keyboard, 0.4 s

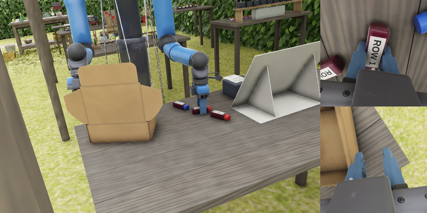R -368 420 1080, -2 95 -31, -100 0 6, 31. L 132 521 1155, 0 100 0, -14 0 99, 26. Base. Camera 536, -4 39 92, 99 11 0

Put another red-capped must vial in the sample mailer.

L> a25 r75 s11 q9 x3
